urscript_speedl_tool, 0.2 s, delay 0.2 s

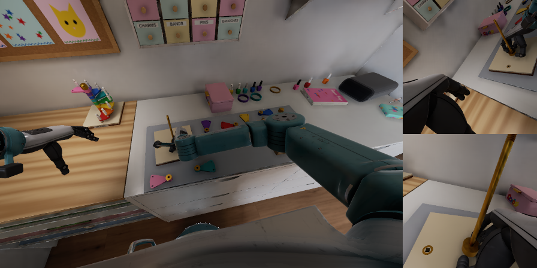R -126 516 354, -45 89 12, 17 -5 98, 23, tips 19 21 106, 17 74 108, 7 44 67. L -372 366 212, 0 100 0, -22 0 -98, 96, tips 15 12 123, 21 -106 124, 4 -106 125. Base. Head -12 52. Camera 537, 0 79 62, 100 0 0

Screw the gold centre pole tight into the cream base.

speedl(in_tool([0.000, -0.014, 0.000, 0.78, 0.07, -1.42]), a=5) # right
rq_move(182) # right
set_thumb([-0.006, -0.001, -0.001]) # right
set_index([0.000, 0.000, 0.000]) # right
set_middle([0.000, 0.000, 0.006]) # right
speedl(in_tool([0.000, 0.000, 0.000, 0.00, 0.00, 0.00]), a=5) # left
rq_move(0) # left
set_thumb([0.000, 0.000, 0.000]) # left
set_index([0.000, 0.000, 0.000]) # left
set_middle([0.000, 0.000, 0.000]) # left
set_base([0.000, 0.000, 0.00])
set_head([0.00, 0.00])
